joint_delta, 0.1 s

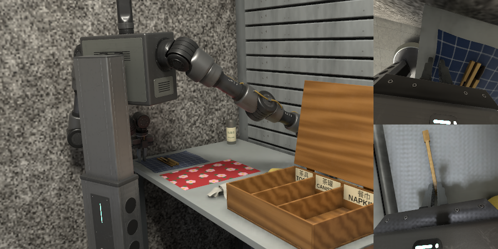R joints 41 33 -12 23 -5 -71 106, 496 -694 16, -23 -47 -85, -90 44 0, 8. L joints -7 19 -35 119 13 -104 90, 311 211 27, 6 13 -99, 90 -43 0, 16. Torso joints 874. Base. Camera -1256 -1229 639, 79 58 -21, 58 -81 -6

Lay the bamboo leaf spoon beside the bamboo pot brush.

R507500492485490509511492 L500500500499500501500500 T503 B500500500
